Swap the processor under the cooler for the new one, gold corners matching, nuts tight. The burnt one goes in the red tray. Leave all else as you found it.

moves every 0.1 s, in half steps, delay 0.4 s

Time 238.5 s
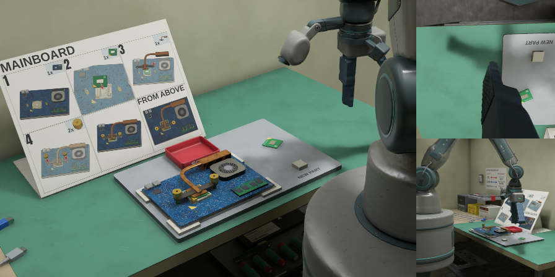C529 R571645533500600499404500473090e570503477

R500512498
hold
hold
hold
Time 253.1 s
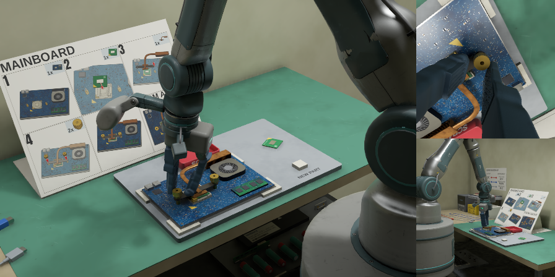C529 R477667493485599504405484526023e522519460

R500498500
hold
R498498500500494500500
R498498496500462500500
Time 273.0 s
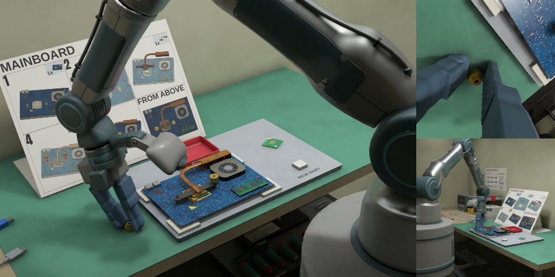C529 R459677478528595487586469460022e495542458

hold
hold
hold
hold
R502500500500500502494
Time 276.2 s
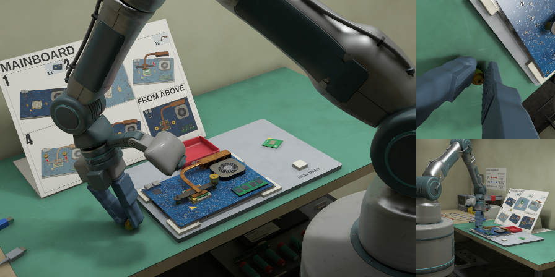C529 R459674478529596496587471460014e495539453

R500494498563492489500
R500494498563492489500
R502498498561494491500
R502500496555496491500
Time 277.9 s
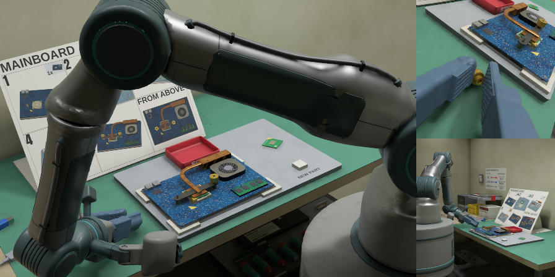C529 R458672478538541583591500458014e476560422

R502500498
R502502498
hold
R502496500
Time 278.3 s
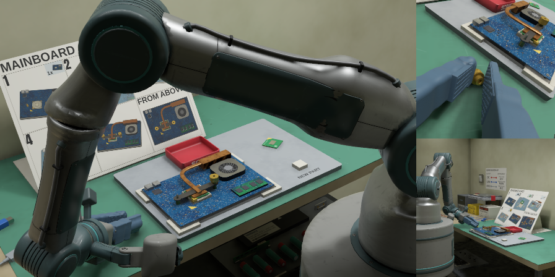C529 R458673478538541583591500458014e475561422

hold
hold
hold
hold
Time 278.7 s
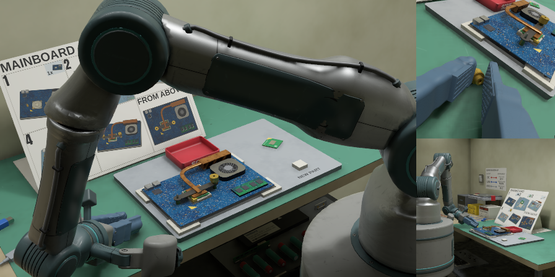C529 R458674477538541583591500458014e475562422

hold
R504498498502500500512
hold
R502496498
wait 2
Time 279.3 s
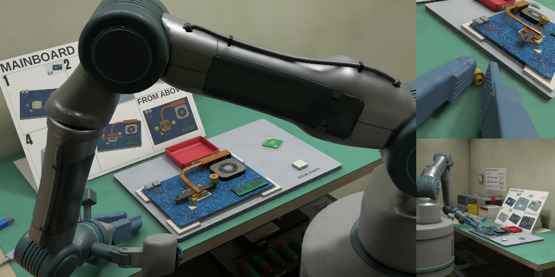C529 R458673478538541583591500458014e475561422

R504496498
R506496498
hold
hold
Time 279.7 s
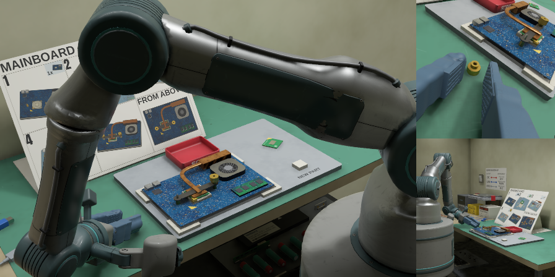C529 R458673478538540583591500458026e475561422

hold
R502496502498500496500
R502496506497500490500
R503496514495500486500
R505496520495500484500
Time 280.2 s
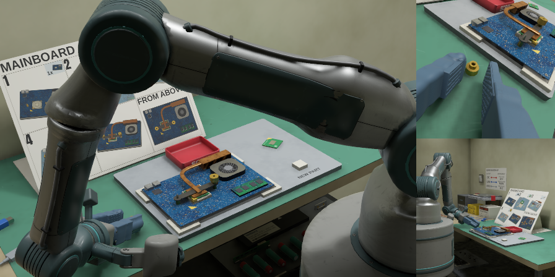C529 R459673478538540583591500458026e475561422

R507496524497500488500
R509498522498500492500
R509498516
R507498510
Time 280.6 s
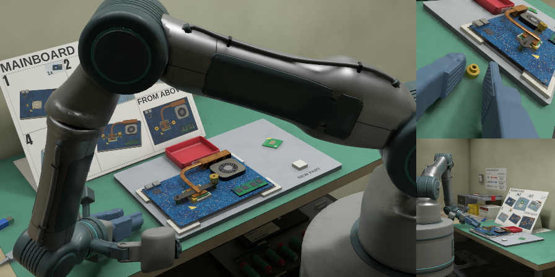C529 R459673480541540582591492458026e475562423

hold
hold
hold
R500500500500498500496
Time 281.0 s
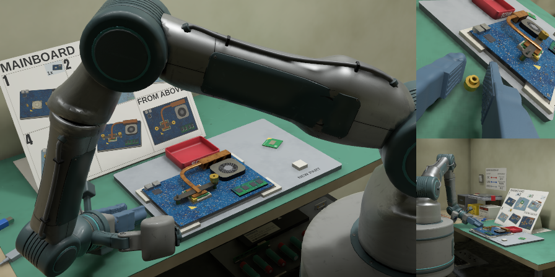C529 R460673484543539581590487458026e475563427

R498502502500498500491
R500502502
R500502502
hold
hold
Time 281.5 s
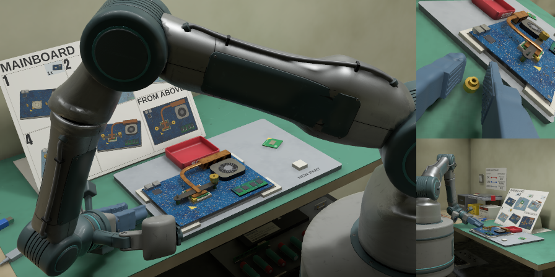C529 R460673484543539582590487459025e475563427

hold
R502498498500500500495
hold
hold
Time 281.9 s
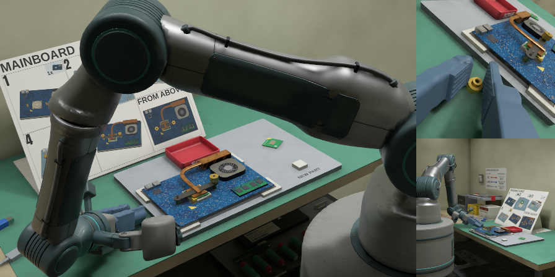C529 R460674485543538582590487459017e474564428

hold
hold
hold
hold
R502496498
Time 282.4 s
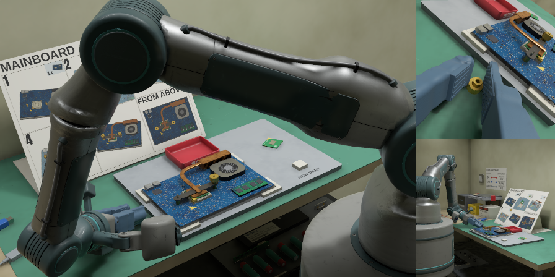C529 R460674485543538582590487459016e474564428

R502494500
R502492500
R502490500
R502488498
R502488498
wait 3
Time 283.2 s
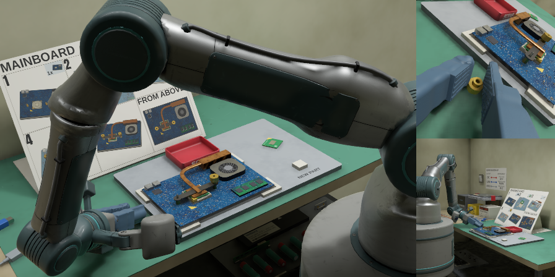C529 R460673485543538582590487459016e475563428

R502496498492502504500
R502496496482504507500
R502496494467506512500
R502498492455508516500
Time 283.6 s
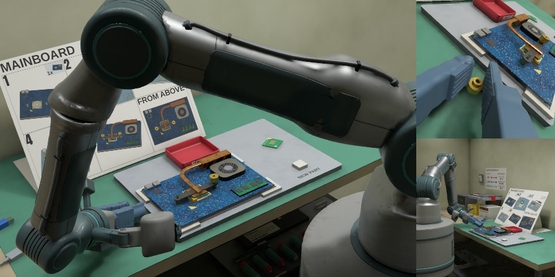C529 R460672485543538582590487459016e475562428

R500498490447508521500
R500500490443510523500
R501502488441510521500
R499504488439512521500
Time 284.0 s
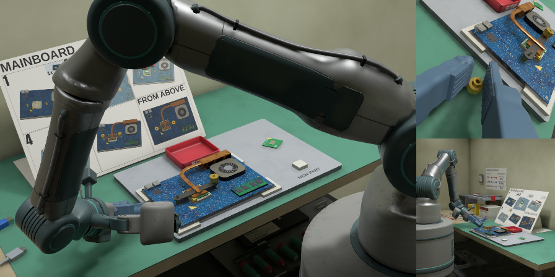C529 R460672484543553573590485459016e478556430

R499506486441512521500
R499506484441512523500
R499504482441514523500
R497502484441514521500
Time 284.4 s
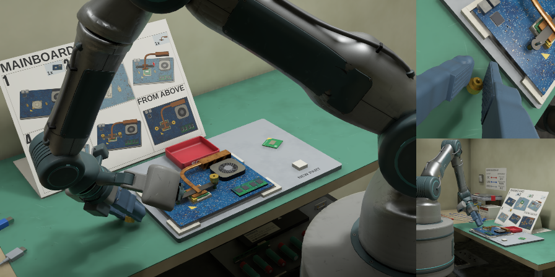C529 R460672482537579548590482459016e487542439

R497504484443514519500
R499504482447512519500
R499500486459510516500
R498498490473506511500
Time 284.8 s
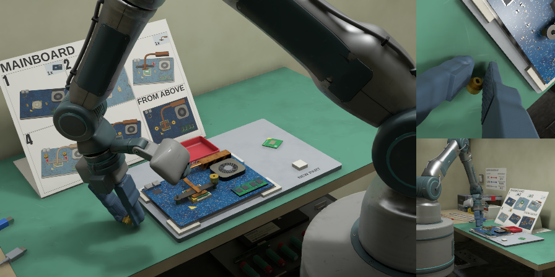C529 R459674479526596509589479459016e496536451

R500502492486504505500
R502506496
R504504498
hold
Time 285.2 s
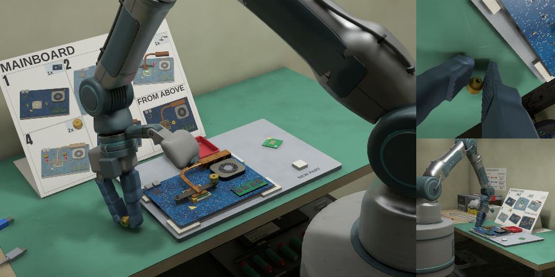C529 R458675477513595473588477459016e500538462

R502498498
R502498498500500500510
R502498498500500500505
hold
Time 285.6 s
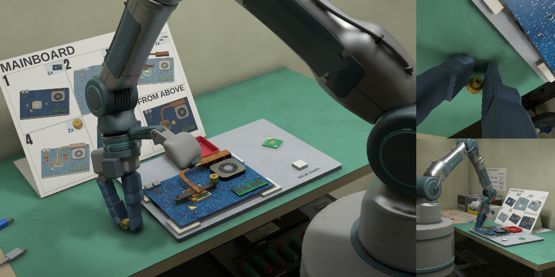C529 R458676476510594467588476459016e500540465

hold
hold
hold
R502496498
hold
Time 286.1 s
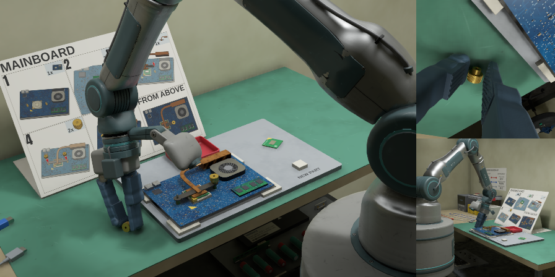C529 R458676476510594467588476459022e500540465

hold
hold
R504496500508498496503
R504496502518496493505
R506496502535492490500
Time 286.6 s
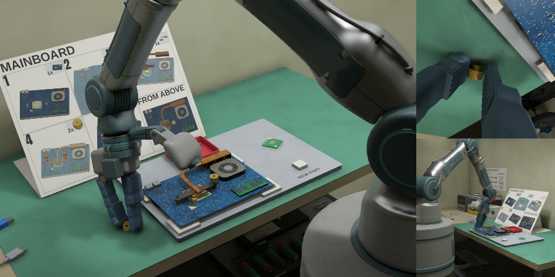C529 R458676476510594467588476459022e500540465

R508496504549488484500
R508494506559488481500
R506492508565488481500
R506492508567488481500
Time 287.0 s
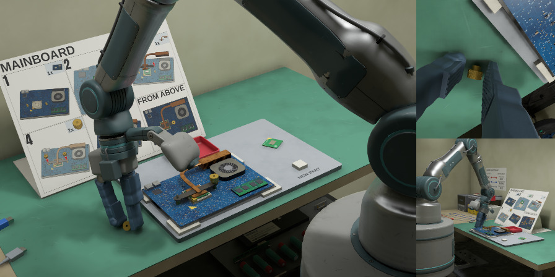C529 R458676476514596475588477459027e500539463

R506490506567488479500
R504490506567490479500
R502488506567492479500
R502490504565494481500
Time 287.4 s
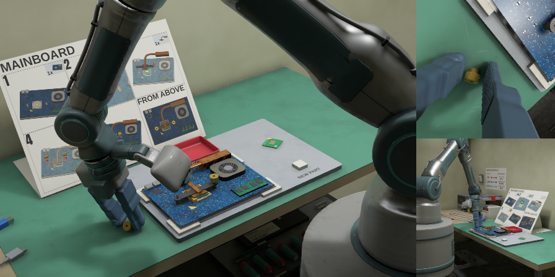C529 R459675478526595516589482458027e495536449

R504492502559494483500
R504496500547496486500
R504496500533496490500
R502496500516498495500
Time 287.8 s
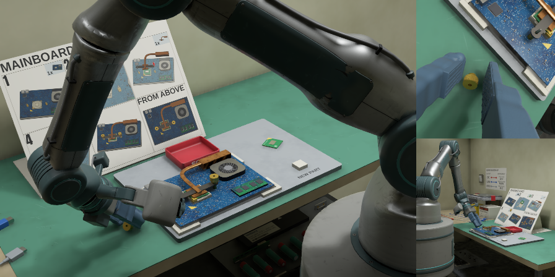C529 R459674479537574557590488457027e486543435

hold
R504498498502500498500
hold
R502498498
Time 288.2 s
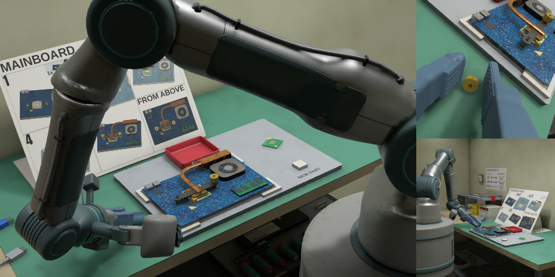C529 R459673480540551576590493457027e478555427

R500496500500500502497
R498498498500504502500
R498500498500506500495
R496500500
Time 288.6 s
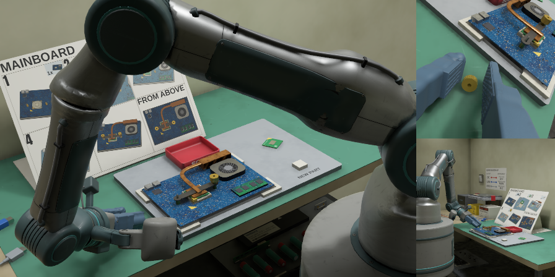C529 R460673479541549577590493457027e477557426

R498500500
R500498500
hold
R502496500500500500495
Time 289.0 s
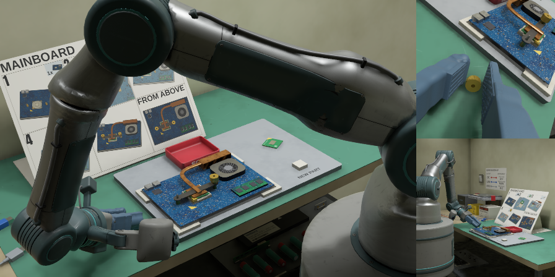C529 R459673479542550576589493455022e477557426

hold
hold
R502498498
R502498498500500502495
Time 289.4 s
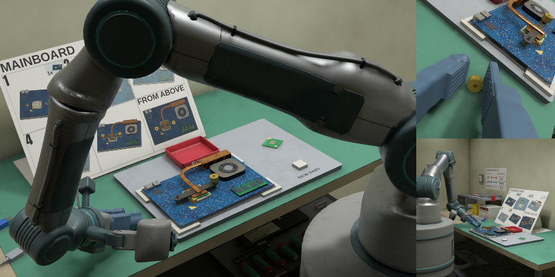C529 R458674480543550576589493455018e477558426

hold
R502498500500500500500
hold
hold
R502496498
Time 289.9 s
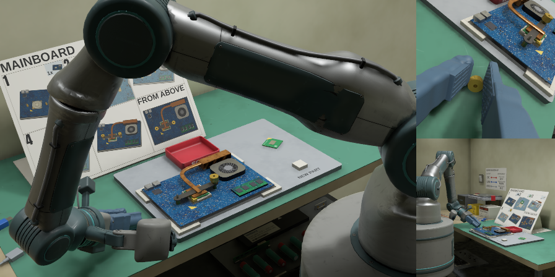C529 R458674480543550576589493455017e477558427

R502494498
R502492498
R502492498
R502490498
R502488500
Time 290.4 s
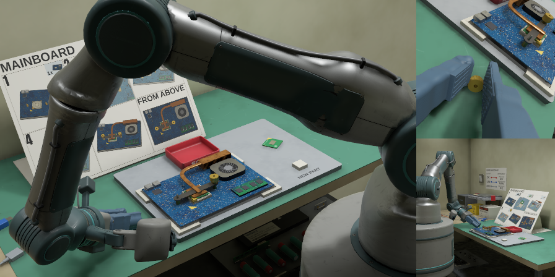C529 R458674480543550576589493455017e477558427

hold
hold
R502496498
hold
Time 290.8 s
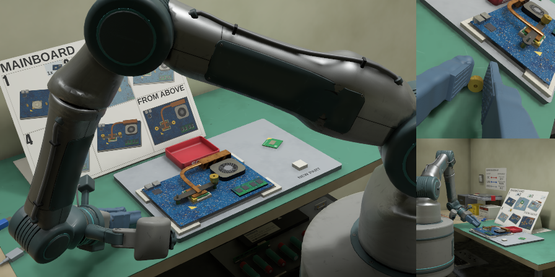C529 R458673480543550576589493455017e477557426

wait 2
R502496498496506504500
R504496496488516507500
R504494492477530515500
R506494490471542521500
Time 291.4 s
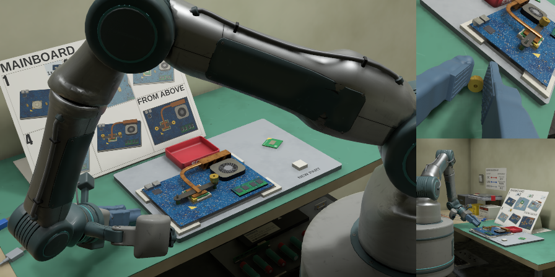C529 R458672480543550576589493455017e477557427

R507496488467550526500
R505500488466552530500
R503502486470554537500
R503504484472556539500
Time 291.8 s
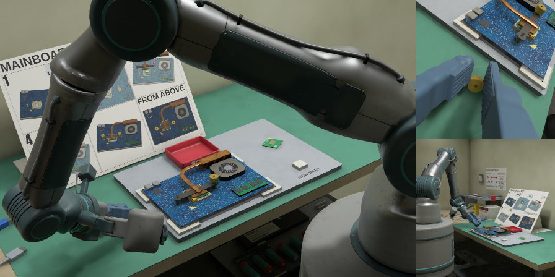C529 R459671479549560563582493443017e479554430

R501502484474556541500
R501502486478554543500
R499504486484554545500
R499506484488554545500
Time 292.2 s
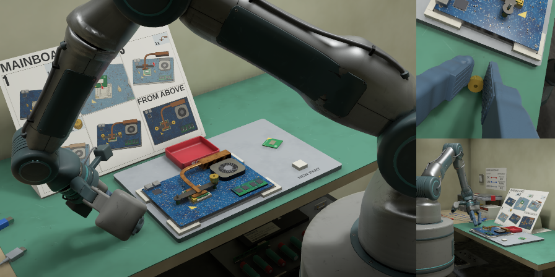C529 R459672476550581529557494418017e485547440

R497510486492552544500
R497512488494548542500
R496510492498536532500
R500506496501524522500
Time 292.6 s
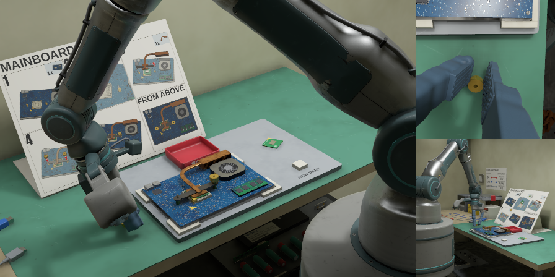C529 R459673473529596501523494403017e494538449

R500506496
R502506496500504504500
R502504498
hold
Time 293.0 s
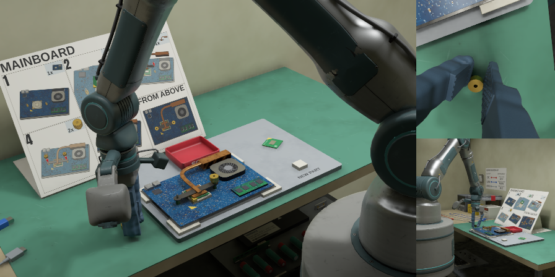C529 R457676471503600494495494400017e501531452

R502498498
R502498498
hold
hold
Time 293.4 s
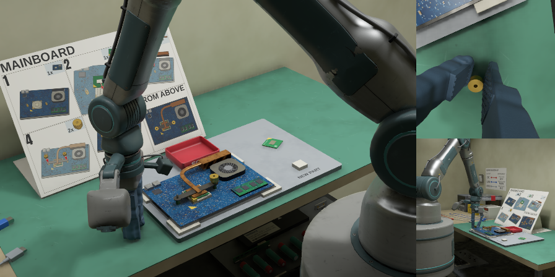C529 R457677471500600494492494401017e502531453

R502498498500500500511
hold
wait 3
R502496496
R502494494
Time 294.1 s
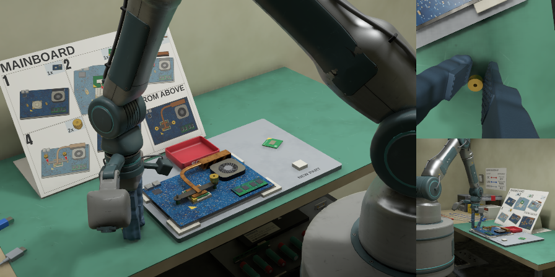C529 R457678471500600494492494401026e502531453

hold
hold
R502498498
hold
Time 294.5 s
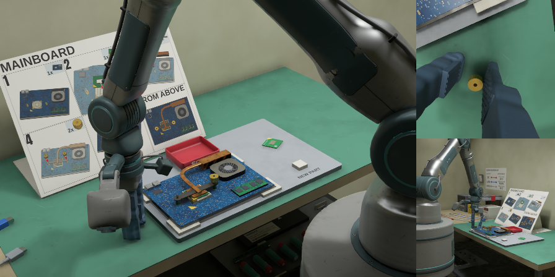C529 R457677471500600494492494401028e502531453

R502496498
R502488498
R502476498
R502460498
R502446500
R504438500500502500500
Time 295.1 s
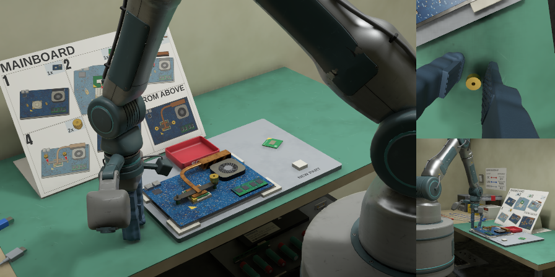C529 R457677470500600494492494401028e502531452

R506438502500508500500
R514450509498530500500
R525464519498556500500
R539482530498586500500
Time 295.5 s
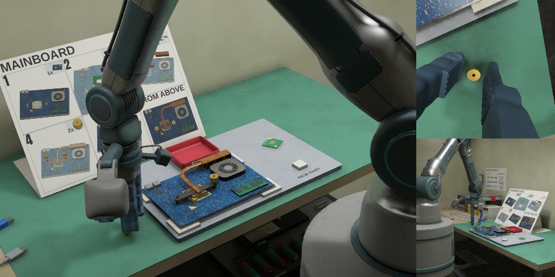C529 R457670470500600494492494401028e505527450

R544490536498606502500
R548496538496616504500
R550496541498618504500
R552498541500618502500
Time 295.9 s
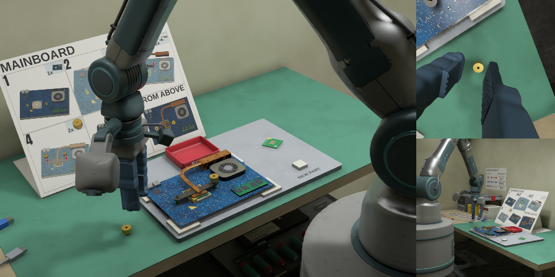C529 R460660472498600494471493404028e513520449

R550498543500616502500
R550498543500618504500
R552498543502618504500
R552496541504616502500
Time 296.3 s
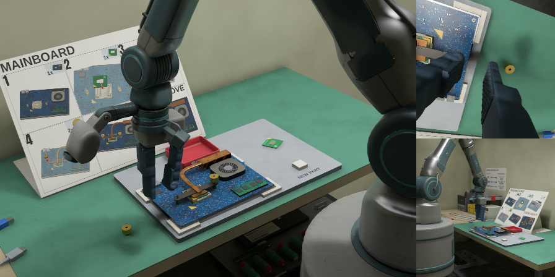C529 R469660480492600495412491454028e520517453

R550498541504612500503
R550498539504610500500
R548498538504608500500
R548498536504606500500
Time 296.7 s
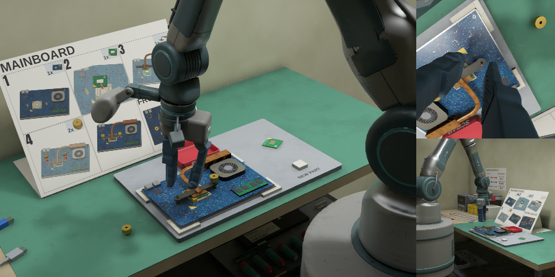C529 R479660489489599503407488535028e526515455

R548500536504602498500
R539502528504580498500
R525504519504554498500
R514502509502528498500
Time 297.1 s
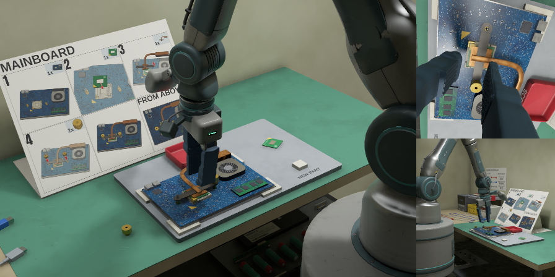C529 R489660497494599512460487591031e529514456

hold
hold
hold
R502504498
